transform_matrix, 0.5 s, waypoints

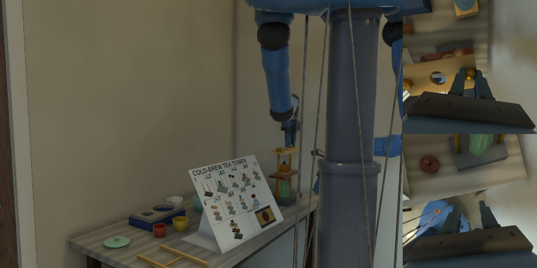R 348 -21 115, 36 26 -89, 80 -58 16, 44. L 606 69 270, 0 0 -100, 66 -75 0, 25. Base. Camera -1254 347 531, 99 9 -11, 9 -100 0
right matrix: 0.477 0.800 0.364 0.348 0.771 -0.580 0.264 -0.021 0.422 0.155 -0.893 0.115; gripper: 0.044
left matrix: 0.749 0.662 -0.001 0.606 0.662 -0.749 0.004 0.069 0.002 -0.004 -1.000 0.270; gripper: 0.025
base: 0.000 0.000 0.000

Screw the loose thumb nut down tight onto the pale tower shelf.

right matrix: 0.477 0.800 0.364 0.348 0.771 -0.580 0.263 -0.021 0.422 0.155 -0.893 0.115
left matrix: 0.998 -0.055 0.003 0.606 -0.055 -0.998 0.001 0.069 0.003 -0.001 -1.000 0.270; gripper: 0.014
